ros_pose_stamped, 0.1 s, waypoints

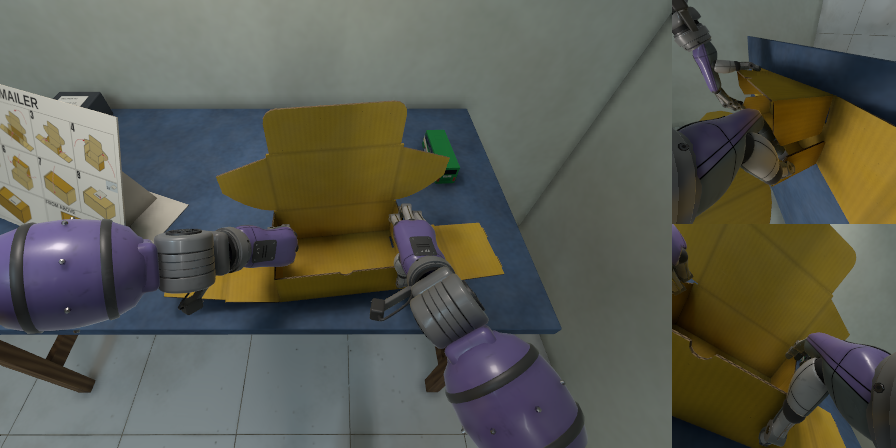R 473 -116 72, 42 1 -91, 91 3 42, 96, tips 15 -13 121, 21 109 122, 3 117 120, -12 108 121. L 496 114 79, 78 14 -61, 0 98 22, 0, tips 17 -37 124, 18 -49 125, 6 -45 63, -10 -43 56. Base. Head 0 52. Camera 135 0 583, 62 0 -79, 0 -100 0
right_pose: {position: {x: 0.4733, y: -0.1157, z: 0.0725}, orientation: {x: 0.680, y: 0.701, z: 0.152, w: 0.149}}
right_gripper: {position: 0.0960}
right_thumb: {thumb_x: 0.0151, thumb_y: -0.0130, thumb_z: 0.1213}
right_index: {index_x: 0.0211, index_y: 0.1086, index_z: 0.1216}
right_middle: {middle_x: 0.0032, middle_y: 0.1167, middle_z: 0.1200}
right_ring: {ring_x: -0.0123, ring_y: 0.1082, ring_z: 0.1205}
left_pose: {position: {x: 0.4964, y: 0.1141, z: 0.0793}, orientation: {x: 0.046, y: 0.896, z: 0.098, w: 0.430}}
left_gripper: {position: 0.0000}
left_thumb: {thumb_x: 0.0167, thumb_y: -0.0368, thumb_z: 0.1239}
left_index: {index_x: 0.0177, index_y: -0.0495, index_z: 0.1251}
left_middle: {middle_x: 0.0060, middle_y: -0.0455, middle_z: 0.0625}
left_ring: {ring_x: -0.0100, ring_y: -0.0427, ring_z: 0.0556}
base: {forward: 0.0000, left: 0.0000, turn_left: 0.000}
head: {pan: -0.002, tilt: 0.907}

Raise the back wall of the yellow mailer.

right_pose: {position: {x: 0.4736, y: -0.1159, z: 0.0658}, orientation: {x: 0.680, y: 0.700, z: 0.156, w: 0.153}}
right_thumb: {thumb_x: 0.0147, thumb_y: -0.0103, thumb_z: 0.1224}
right_index: {index_x: 0.0212, index_y: 0.1090, index_z: 0.1216}
right_middle: {middle_x: 0.0042, middle_y: 0.1113, middle_z: 0.1217}
right_ring: {ring_x: -0.0123, ring_y: 0.1079, ring_z: 0.1206}
left_pose: {position: {x: 0.4974, y: 0.1161, z: 0.0756}, orientation: {x: 0.044, y: 0.898, z: 0.101, w: 0.425}}
left_thumb: {thumb_x: 0.0184, thumb_y: -0.0565, thumb_z: 0.1159}
left_index: {index_x: 0.0198, index_y: -0.0325, index_z: 0.1181}
left_middle: {middle_x: 0.0061, middle_y: -0.0442, middle_z: 0.0634}
left_ring: {ring_x: -0.0100, ring_y: -0.0424, ring_z: 0.0560}
base: {forward: -0.0005, left: 0.0000, turn_left: 0.000}
head: {pan: -0.001, tilt: 0.900}
